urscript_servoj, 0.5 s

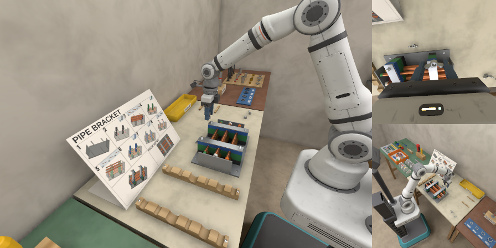R joints -3 25 102 0 52 -11, 581 27 128, 1 0 -100, 23 -97 0, 47. Torso joints 491. Base. Camera 185 661 558, 55 -63 -54, -77 -64 -4
servoj([-0.0516, 0.4388, 1.7873, -0.0007, 0.9085, -0.1849])
rq_move(146)
set_torso([0.491])
set_base([0.000, 0.000, 0.0000])

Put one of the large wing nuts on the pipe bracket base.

servoj([-0.0568, 0.3934, 1.8464, 0.0040, 0.9000, -0.1138])
rq_move(169)
set_base([0.000, 0.000, -0.0001])
